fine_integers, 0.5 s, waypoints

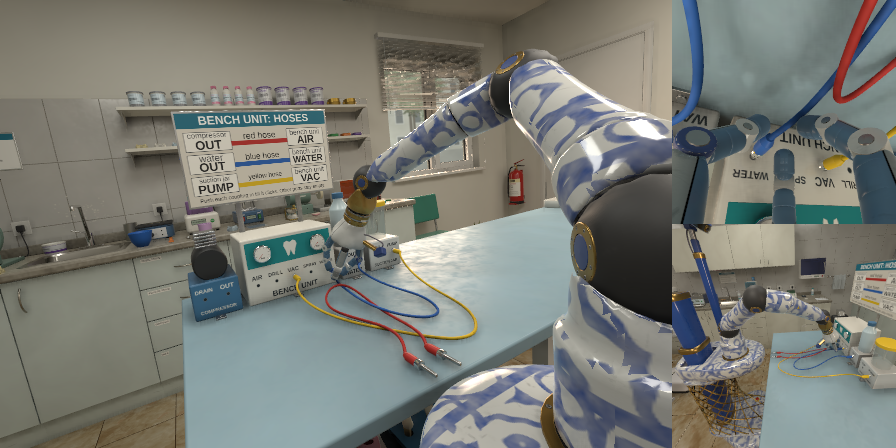R 670 -18 59, 44 22 -87, 1 97 25, 26, tips 0 -21 147, 17 10 147, -18 11 147. Base. Camera -29 306 299, 89 -43 -16, -45 -88 -12
66951,-1827,5874,870,26627,3410,2586,0,-2140,14750,1748,1040,14690,-1820,1060,14713,0,0,0

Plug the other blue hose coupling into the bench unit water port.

67487,-677,5874,804,26708,3566,2482,0,-2104,14739,1824,1030,14721,-1755,1049,14689,25,0,-3
